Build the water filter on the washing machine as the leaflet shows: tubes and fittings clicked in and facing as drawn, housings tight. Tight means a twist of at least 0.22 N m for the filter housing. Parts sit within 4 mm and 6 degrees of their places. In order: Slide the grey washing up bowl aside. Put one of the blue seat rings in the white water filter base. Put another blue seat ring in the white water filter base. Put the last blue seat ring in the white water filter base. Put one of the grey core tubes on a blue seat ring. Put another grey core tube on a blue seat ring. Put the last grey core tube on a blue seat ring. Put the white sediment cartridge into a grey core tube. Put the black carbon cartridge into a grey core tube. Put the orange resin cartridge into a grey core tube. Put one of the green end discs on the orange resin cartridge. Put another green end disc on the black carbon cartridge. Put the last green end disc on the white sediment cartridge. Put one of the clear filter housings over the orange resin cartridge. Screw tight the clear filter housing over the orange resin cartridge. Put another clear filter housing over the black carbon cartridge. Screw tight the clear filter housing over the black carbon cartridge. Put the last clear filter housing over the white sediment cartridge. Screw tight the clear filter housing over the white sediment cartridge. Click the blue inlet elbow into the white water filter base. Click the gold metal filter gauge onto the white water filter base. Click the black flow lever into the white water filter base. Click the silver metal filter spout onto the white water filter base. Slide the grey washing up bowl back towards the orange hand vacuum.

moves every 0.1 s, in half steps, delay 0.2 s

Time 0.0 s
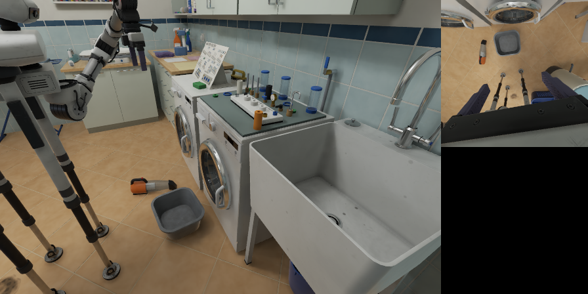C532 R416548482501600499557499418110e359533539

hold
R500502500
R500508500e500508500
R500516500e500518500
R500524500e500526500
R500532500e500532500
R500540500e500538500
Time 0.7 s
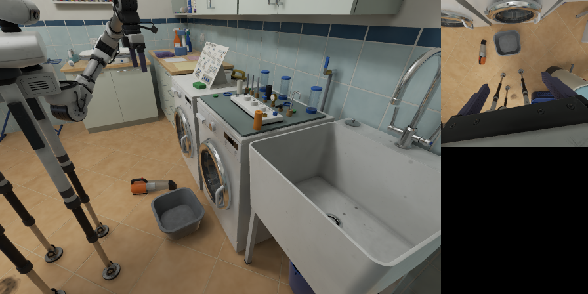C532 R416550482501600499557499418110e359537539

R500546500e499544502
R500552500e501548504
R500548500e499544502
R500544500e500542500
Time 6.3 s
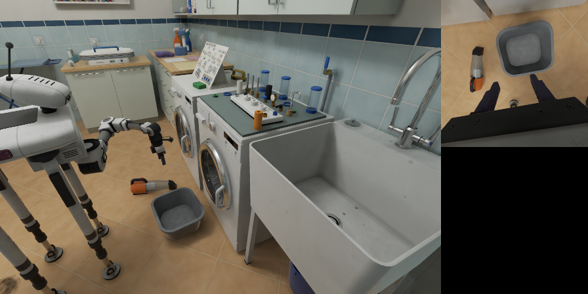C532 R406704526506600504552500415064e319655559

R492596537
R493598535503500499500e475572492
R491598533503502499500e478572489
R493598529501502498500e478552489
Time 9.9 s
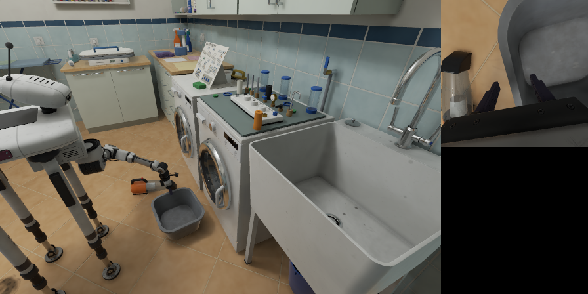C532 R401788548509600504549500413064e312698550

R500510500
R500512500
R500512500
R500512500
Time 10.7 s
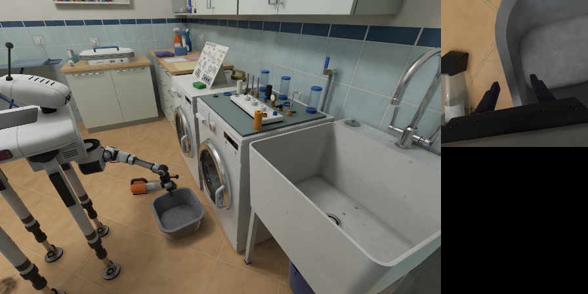C532 R401793548509600505549500413064e313700549

R500512500
R500512500
R500510500
R500510500
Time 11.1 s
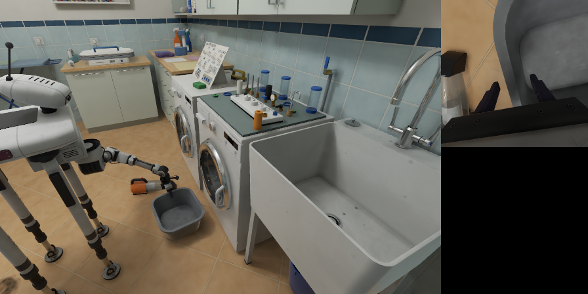C532 R401796548509600505549500413064e313702548

R500510500
hold
hold
hold
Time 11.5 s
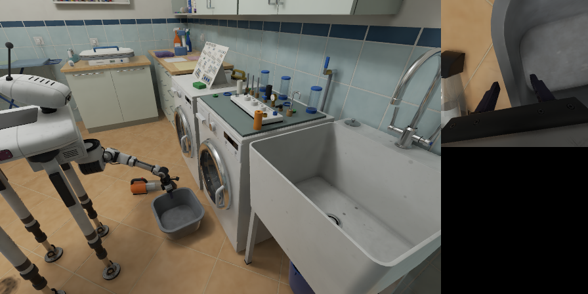C532 R401798548509600505549500413064e313703548

R500500500502500501460
R500500500502500501460
R500500500500500500460
R500500500500500500460
R500500500500500500460
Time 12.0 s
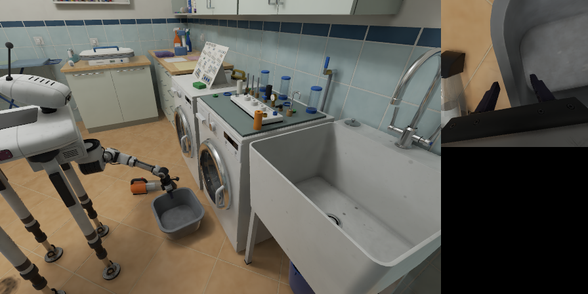C532 R401798548508600505549500413055e314703548

R500500500500500500467
hold
hold
hold
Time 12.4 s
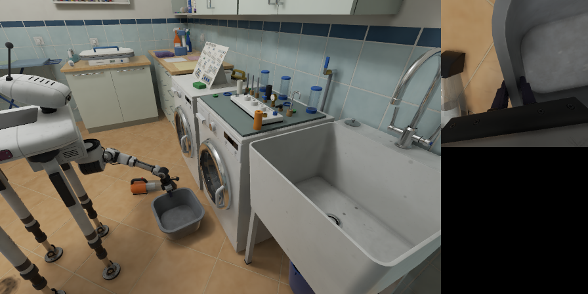C532 R401798548509600505550500413023e313703548

hold
hold
R500500500502500501500
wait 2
R501500498
R503500497
R504500495
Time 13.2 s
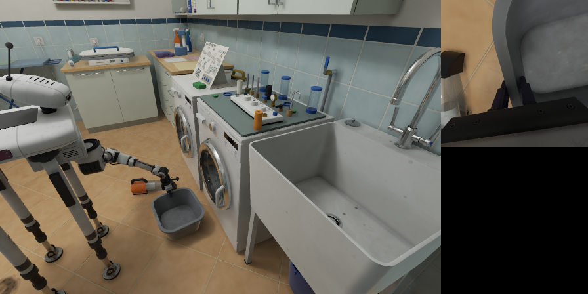C532 R401798548509599504550499413023e313703547

R502500492
R503500490
R503500490
R505500491
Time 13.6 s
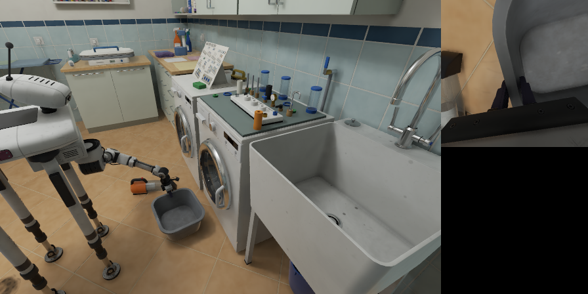C532 R402798546509599504550499413023e313703547

R505500491
R502500492
R501500496
hold
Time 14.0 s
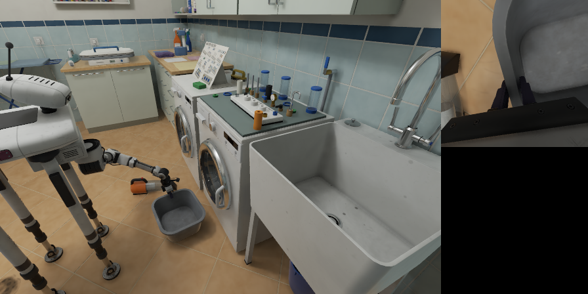C532 R403798544510599504550499413023e314704547

hold
hold
R504500487e511498504
R511498472e516502503
R517498461e521508500
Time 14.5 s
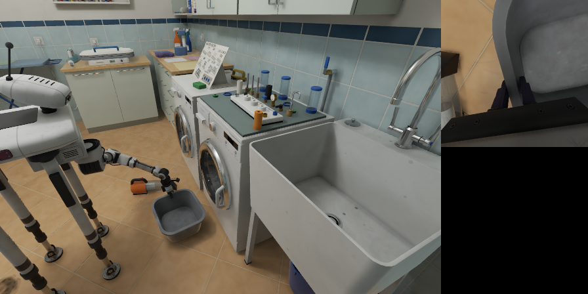C532 R404798543510599504550499413023e315704547

R520498452e524514497
R524498440e529518495
R527498431e536522493
R532498422e543526491
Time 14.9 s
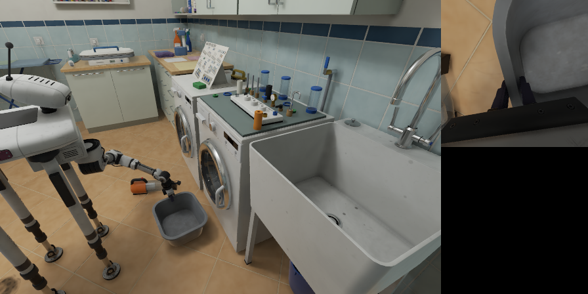C532 R408797532509599505550499414023e319707546

R535498417e551524491
R537498413e561518494
R537498413e563520489
R535498412e567516488
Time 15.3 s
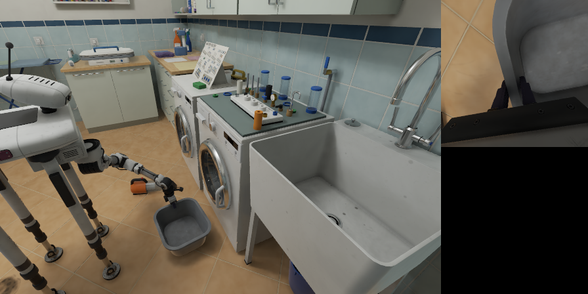C532 R415797514509599505550500414023e330712544

R535498412e570516485
R534498414501504503500e570520479
R536498415e573516475
R537498413e573518469
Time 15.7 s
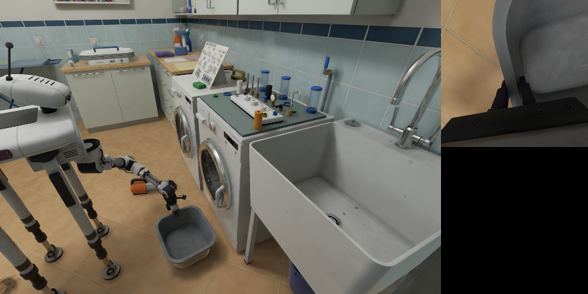C532 R423797495509599505550500413023e344717540

R535500412e576514468
R535500412e575514463
R534498414e573512456
R535498412e574508453
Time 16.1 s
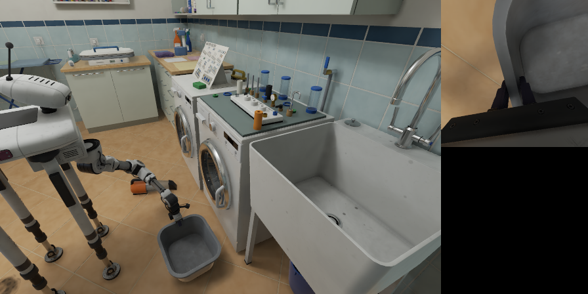C532 R431797476509599505550500413023e360721533

R537500413e572508448
R535500412e563512441
R534498414502502501500e560512438
R535498412e559508435
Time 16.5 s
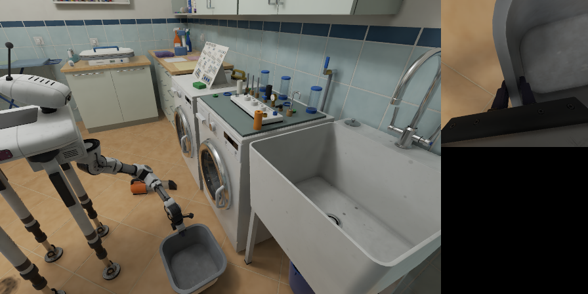C532 R439797457509600505550500413023e375723521

R536500415e558504431
R536500415e554500429
R536500415e553496427
R535498419e551490428
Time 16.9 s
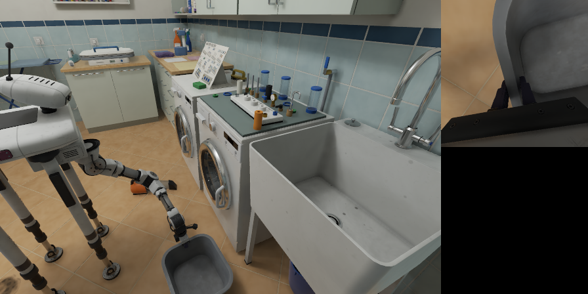C532 R447797438508600505550500413023e387725506

R533498424e545486433
R530498432e540484435
R526500439e534484442
R523498449e527486448
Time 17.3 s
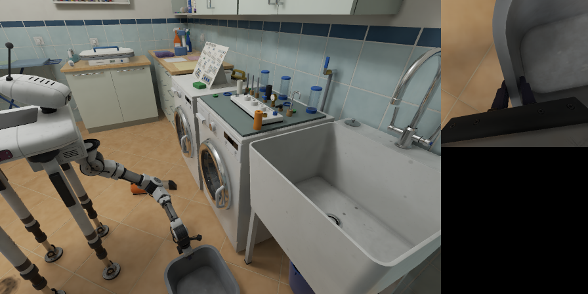C532 R454797421508600505550500413023e397722490

R521498454e522486450
R519498462e520486456
R515498467e514488463
R512498475e509490471
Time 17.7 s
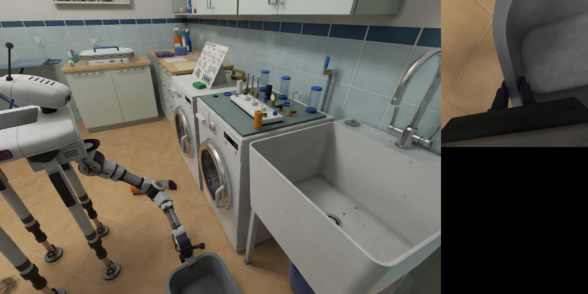C532 R458797410508600505549500413023e402720480

R508498482e509490478
R505498491e506494489
Re504496495
hold
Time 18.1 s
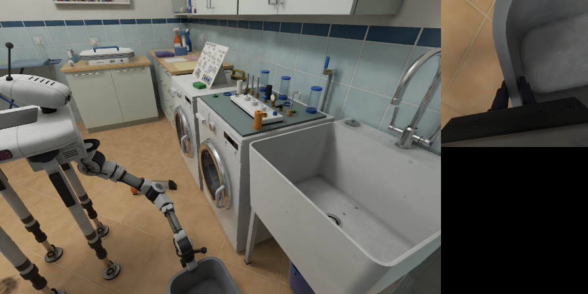C532 R460797406509600505549500413023e404719475

hold
R500502500
R500506500
R499504502
hold
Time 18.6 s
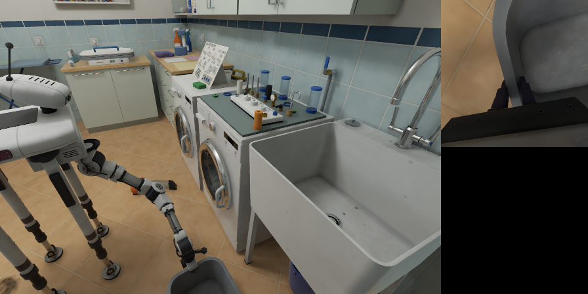C532 R460797406509600504549499413023e403719475

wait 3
R499500504
hold
R499500504506498502500
hold
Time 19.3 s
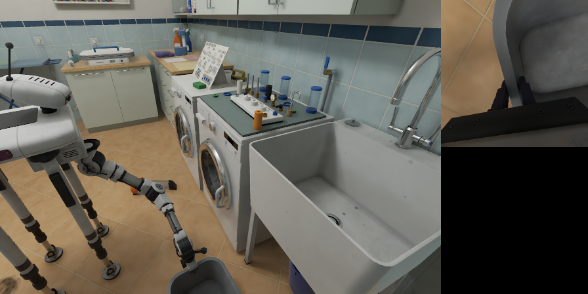C532 R460798406509600503549498413023e403719476

hold
R499502502504498501539
hold
hold
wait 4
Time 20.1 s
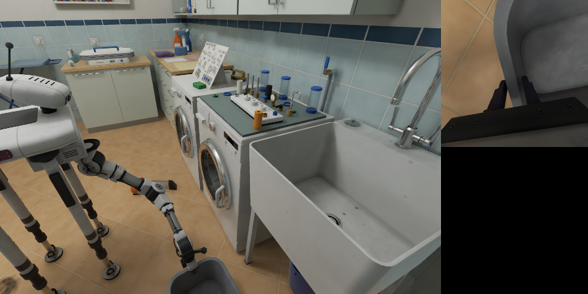C532 R460798406509599504550499413047e403719475

hold
hold
hold
R500496500
R500480500
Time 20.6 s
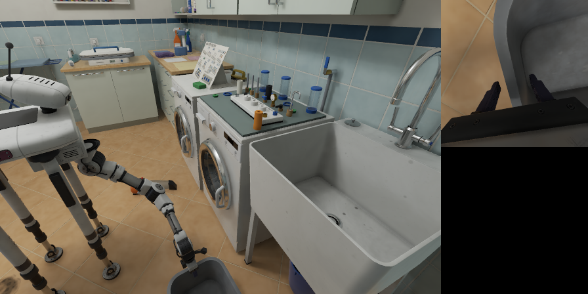C532 R460798406509599505550500413062e403719475

R499462502
R500438500
R499420502e517474520
R498404508e521468526
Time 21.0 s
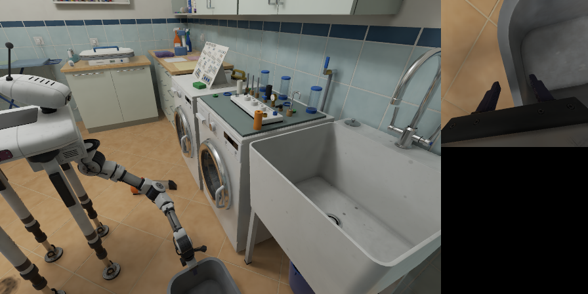C532 R460790406509599505550500413062e404717477

R492398512e518472529
R487396521501500503500e512476533
R481398527e509476537
R478400535499498502500e505476542
